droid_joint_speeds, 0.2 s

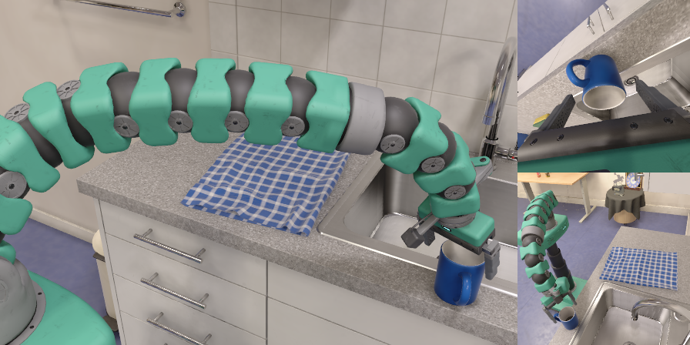R joints 12 22 27 7 -1 20 -46, 562 -555 98, 38 -14 -92, 34 94 0, 110. Torso joints 436. Camera -257 -625 713, 74 43 -51, 49 -87 -1

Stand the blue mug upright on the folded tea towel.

[0.12, 0.13, -0.11, -0.03, 0.39, -0.03, -0.07, 0.00, 0.000]
